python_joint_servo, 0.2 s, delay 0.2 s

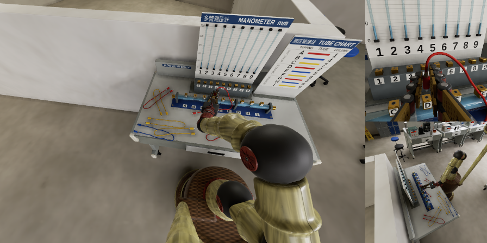R joints -19 -28 78 99 -139 58 -21, 618 36 142, 96 -27 -13, -27 -96 2, 12. Torso joints 73. Base. Camera 40 198 748, 50 5 -87, 10 -100 0
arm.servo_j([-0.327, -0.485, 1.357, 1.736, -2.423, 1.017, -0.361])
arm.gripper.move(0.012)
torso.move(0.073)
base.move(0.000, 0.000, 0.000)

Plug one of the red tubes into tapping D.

arm.servo_j([-0.326, -0.455, 1.386, 1.713, -2.439, 1.044, -0.334])
arm.gripper.move(0.000)
